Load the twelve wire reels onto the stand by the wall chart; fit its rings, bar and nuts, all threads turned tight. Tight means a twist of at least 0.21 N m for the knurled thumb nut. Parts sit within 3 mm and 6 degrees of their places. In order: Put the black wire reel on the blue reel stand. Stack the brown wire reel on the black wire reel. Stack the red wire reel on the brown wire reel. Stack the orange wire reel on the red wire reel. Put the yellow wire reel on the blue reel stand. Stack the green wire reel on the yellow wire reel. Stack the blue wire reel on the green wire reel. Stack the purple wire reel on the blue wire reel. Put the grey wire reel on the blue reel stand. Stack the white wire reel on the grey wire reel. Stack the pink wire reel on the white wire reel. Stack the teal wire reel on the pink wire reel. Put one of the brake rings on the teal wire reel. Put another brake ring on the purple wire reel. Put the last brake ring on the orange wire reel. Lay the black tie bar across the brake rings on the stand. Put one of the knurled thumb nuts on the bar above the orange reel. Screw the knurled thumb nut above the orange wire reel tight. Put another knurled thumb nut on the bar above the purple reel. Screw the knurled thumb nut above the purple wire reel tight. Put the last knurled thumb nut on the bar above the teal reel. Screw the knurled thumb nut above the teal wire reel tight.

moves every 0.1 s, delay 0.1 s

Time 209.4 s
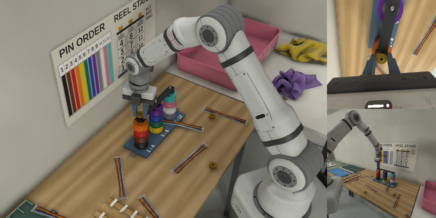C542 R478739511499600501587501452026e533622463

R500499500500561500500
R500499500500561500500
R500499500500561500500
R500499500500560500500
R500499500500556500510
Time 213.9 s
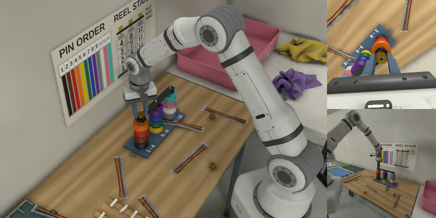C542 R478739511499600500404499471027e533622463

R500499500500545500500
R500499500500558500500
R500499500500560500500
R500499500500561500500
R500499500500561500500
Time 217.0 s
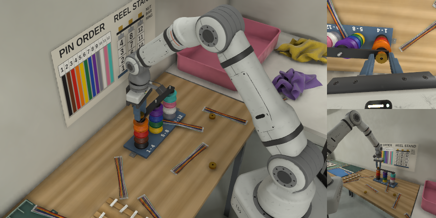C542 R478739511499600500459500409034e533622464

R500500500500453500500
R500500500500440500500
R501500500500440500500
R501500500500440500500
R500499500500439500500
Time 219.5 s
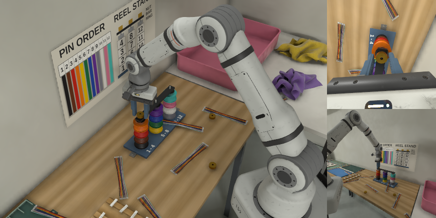C542 R479738511499600500400499503034e533622463

R500500500500462500500
hold
hold
R500500500500500500485
hold
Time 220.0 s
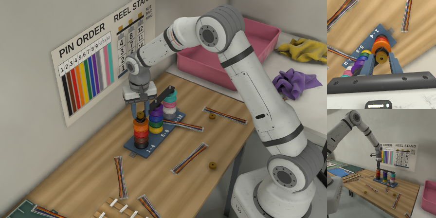C542 R478739511499600500405499470034e533622464

hold
hold
hold
hold
R500499500500504500500
R500499500500523500500
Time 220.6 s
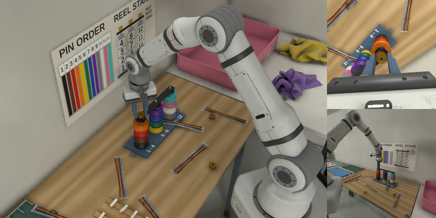C542 R478739511499600500404499473027e533622464

R500499500500545500500
R500499500500558500500
R500499500500560500500
R500499500500561500500
R500499500500561500500
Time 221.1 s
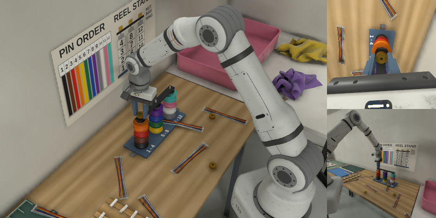C542 R479739511499600500418499558027e533622464

R500499500500561500500
R500499500500560500500
R500499500500560500500
R500499500500561500500
R500499500500561500500
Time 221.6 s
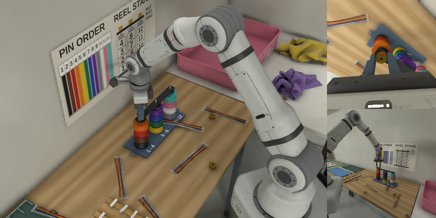C542 R479739511499600501509500600027e533622463

R500499500500561500500
R500499500500561500500
R500499500500561500500
R500499501500560500500
R500499501500560500500
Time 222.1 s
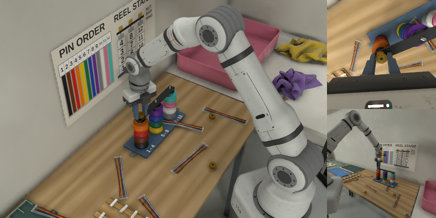C542 R479739511499600501591500542027e533622463

R500499501500561500500
R500499501500561500500
R500499501500561500500
R500499501500561500500
R500499501500561500500
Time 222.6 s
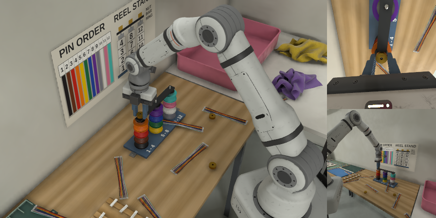C542 R478739511499600500582501442027e533622464

R500499501500560500500
R500499501500560500500
R501499501500561500500
R501499500500561500500
R501499500500557500510
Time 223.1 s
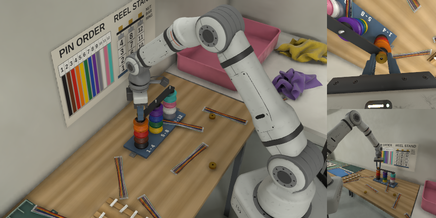C542 R478739511499600500491500400027e533622464

R501499500500537499507
R501499500500516499500
R500499500500503500500
hold
hold
hold
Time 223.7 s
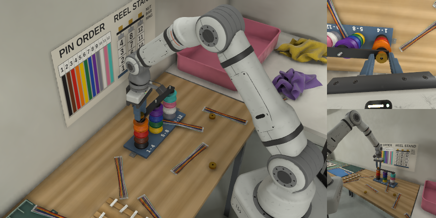C542 R478738511499600500459500409034e533622464

R500500500500478500500
R500500500500457500500
R500500500500445500500
R500500500500444500500
R500500500500444500500
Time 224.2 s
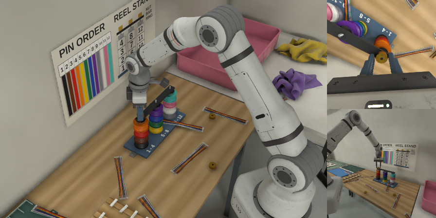C542 R478738511499600500524501403034e533622464

R500500500500444500500
R500500500500444500500
R500500500500444500500
R500500500500444500500
R500500500500444500500
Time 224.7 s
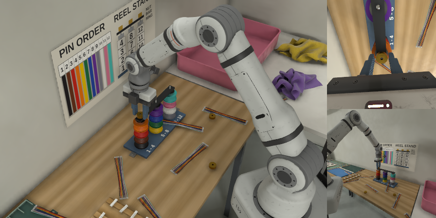C542 R478739511499600501593501465034e533622464

R500499500500444500500
R500499500500444500500
R501499500500443500500
R501500500500443500500
R500500500500444500500
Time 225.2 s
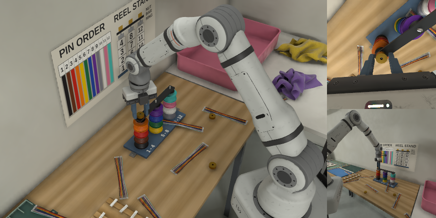C542 R479738511499600500576500565034e533622463

R500500500500444500500
R500500500500444500500
R500500500500444500500
R500500500500444500500
R500500500500444500500
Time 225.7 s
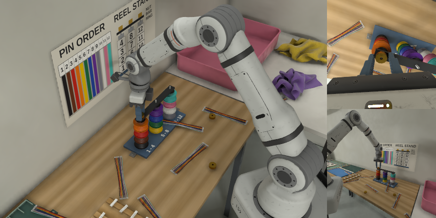C542 R478739511499600500499500600034e533622464

R500500500500444500500
R500500500500444500500
R500500500500444500500
R500500500500447500500
R500499500500465500500
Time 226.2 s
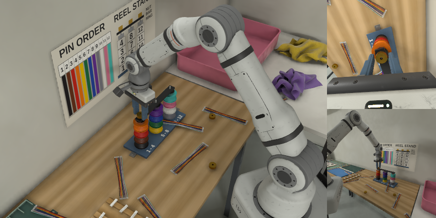C542 R478739511500600500418500557034e533622464

hold
hold
R500500500500500501480
hold
hold
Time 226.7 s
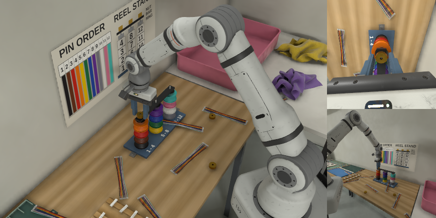C542 R478738511499600500411499546033e533622464

hold
hold
hold
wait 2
R500500500500523499500
R500500500500546499500
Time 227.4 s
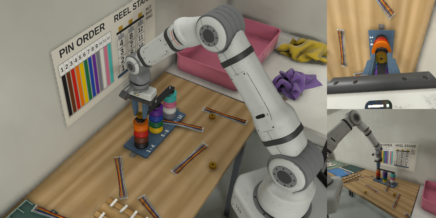C542 R479738511499600500416499554025e533622464

R500500500500559500500
R500500500500560500500
R500500500500560500500
R500500500500560500500
R500500500500560500500
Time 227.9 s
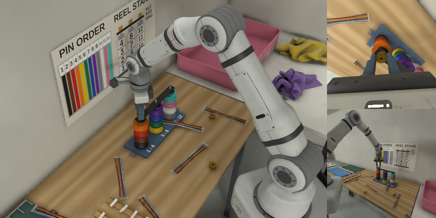C542 R479739511499600500503500600025e533622463

R500500500500560500500
R500500500500560500500
R500500500500561500500
R500500501500561500500
R500500501500560500500
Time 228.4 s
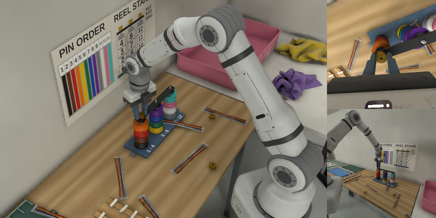C542 R479739511499600501588500548025e533622463

R500500501499560500500
R500500501499560500500
R500500501500560500500
R500499501500558500500
R500499501500546500500
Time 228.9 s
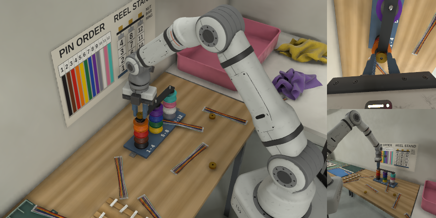C542 R478739511499600500587501450025e533622464

R500499501500532500500
R500499501500523500500
R500499501500521500500
R500499501500521500500
R500499501500522500500
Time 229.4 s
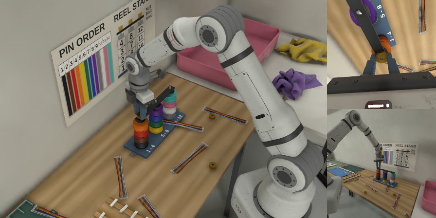C542 R478739511499600500555501417025e533622464

R501499501500521500500
R501499500500521500500
R501499500500521500500
R501499500500522500500
R501499500500522500500
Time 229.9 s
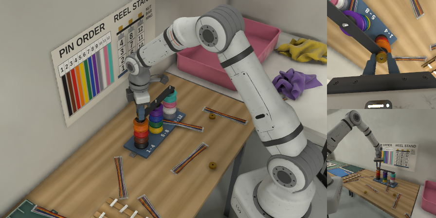C542 R478739511499600500521501402025e533622463

R501499500500521500500
R500500500500498500500
hold
hold
hold
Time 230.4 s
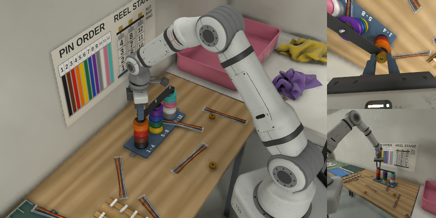C542 R478739511499600500515501401025e533622464

hold
R500500500500504500500
R500500500500508500500
hold
R500500500500504500500
hold
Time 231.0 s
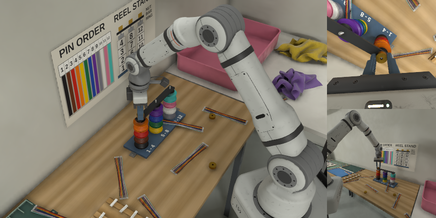C542 R478739511499600501509501400025e533622463

hold
R500500500500501500515
hold
hold
hold
hold
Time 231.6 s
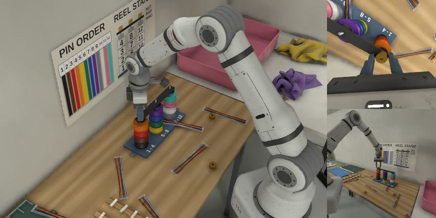C542 R478739511499600500508501400040e533622464

hold
R500499500
R500495500500497500500
R501490500500493501500
R504486499500487501500
R509486497500482501500
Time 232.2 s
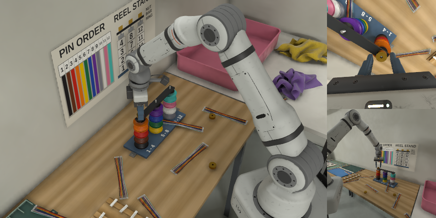C542 R479735511498600500517501401040e535620462

R516491494500480501500
R521496492500479501500
R523502491499479500500
R523505491499479500500
R523509492499480501500
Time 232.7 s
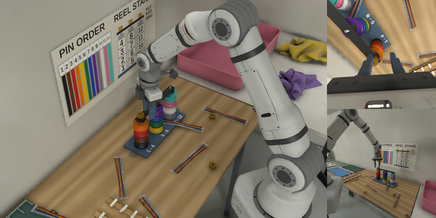C542 R490735507497600499554501416040e541615460

R523510492499480501500
R523511492499480501500
R521512492500480500500
R522512492500480500500
R522512491499479500500
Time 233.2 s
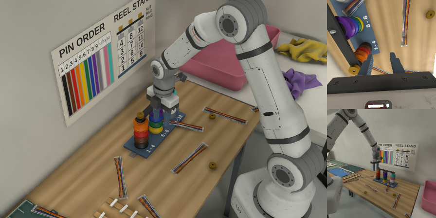C542 R500740503497600498577501437040e545613460

R522512492499479501500
R522512492499479501500
R522512492499480500500
R522512492499480500500
R522512492499480500500
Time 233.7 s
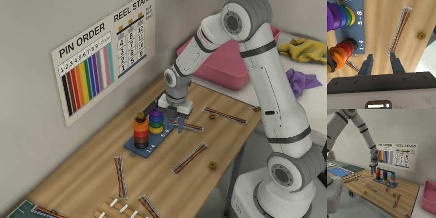C542 R511746499497600495595501468040e548612461

R522512492499479500500
R522512492499479500500
R522512492499480500500
R522512492499480500500
R521512492499480499500
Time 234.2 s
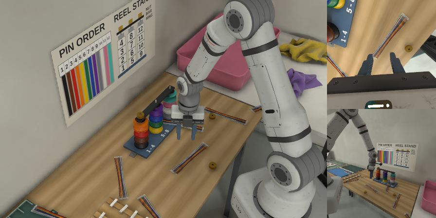C542 R522752495499600493600501503040e550613464

R522512492499479499500
R522512492499479500500
R522512492499480500500
R522512492499480499500
R521512492499480499500
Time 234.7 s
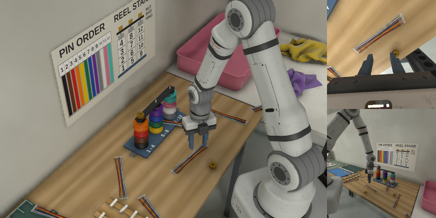C542 R533758491503600492593501538040e551614467

R522512492499479500500
R522512492499479500500
R521512492500480499500
R518514493500480499500
R514516495500480499500
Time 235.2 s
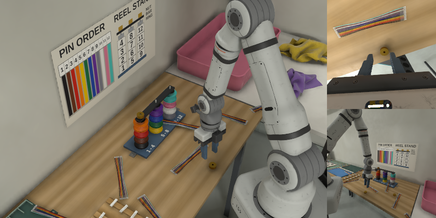C542 R544766487507600493571500571040e551617472

R509516497499483499500
R504514498499487499500
R501509499500493500500
R500504500500497500500
hold
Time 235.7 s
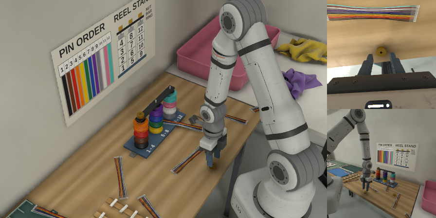C542 R545771486509599493559500581040e549621476

hold
R500508500
R499515500
R499519499
R499515499
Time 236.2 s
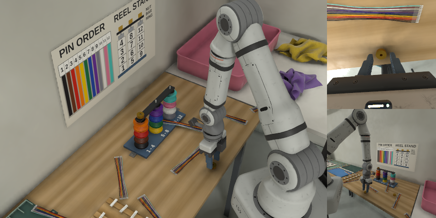C542 R545776486509599493559500581040e546625480

R501509499
hold
hold
R500500500500500500479
hold
hold
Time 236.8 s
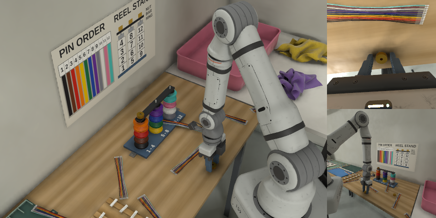C542 R545778486509599493559500581040e545628481

hold
hold
hold
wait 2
R500493500501497500500
R499485501501494500500
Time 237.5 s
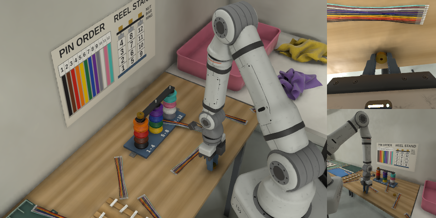C542 R545778486509599493559500581025e545627481

R496474503500489500500
R491468508500485500500
R483467515500481500500
R476470520500480500500
R471473524500481500500
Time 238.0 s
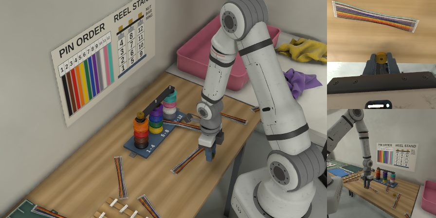C542 R541764490510599496538500593025e549617470

R470474526500481500500
R470475527500481500500
R470474527500481500500
R469475527500481500500
R469475526500480500500
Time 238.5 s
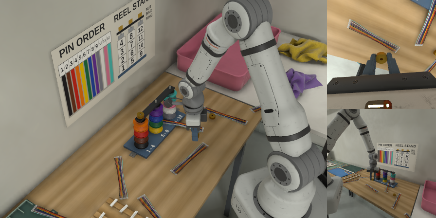C542 R526751503511599500505500600025e548614465

R470475526500480500500
R470474526500481500500
R470474527500481500500
R469475527500481500500
R469475527500481500500
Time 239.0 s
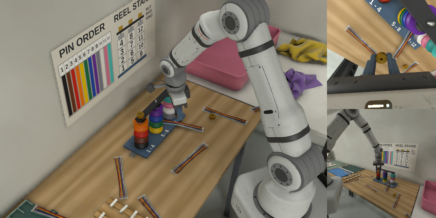C542 R511738516511599503471500596025e546615465

R470475526500481501500
R471478525501481501500
R473482524501483500500
R476490520500486500500
R482496516500490500500
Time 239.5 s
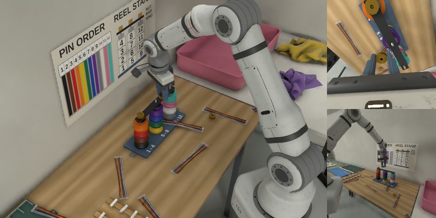C542 R496727529510599507443499582025e541619467

R490500509500494501500
R496500504
R499500501
hold
hold
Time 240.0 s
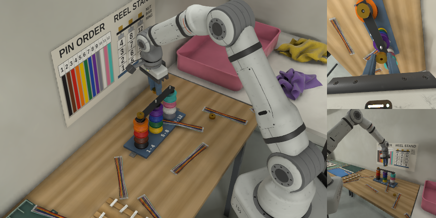C542 R492727532508599508437499578025e540621469

hold
R500509499
R500518499
R500522500
R500518500
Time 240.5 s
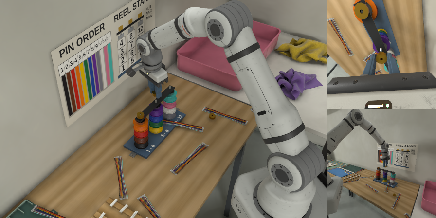C542 R492734532508599508437499578025e538623470

R500514500
R500510500
R500507500
R500506500
hold
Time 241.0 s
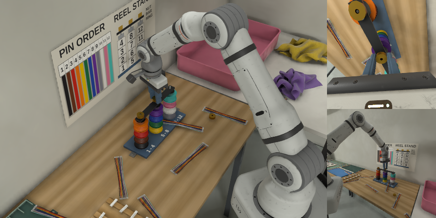C542 R492738532508599508437499578025e537625472

hold
R500501500500500500510
R500501500500500500509
hold
hold
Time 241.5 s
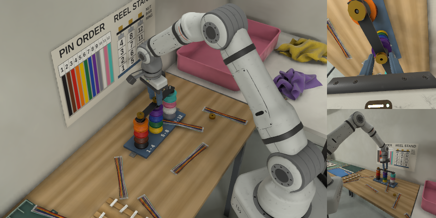C542 R492739532508599508437499578034e537625472

hold
R500500500499500501500
R499500500498500503500
R500501500496500505500
R500501500495500506500
R500501500496500505500
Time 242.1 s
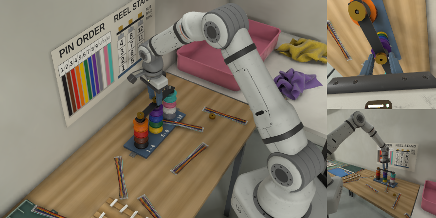C542 R492739532503600503437499578034e538625474

R499500500497500504500
hold
hold
hold
R500500500500480500500
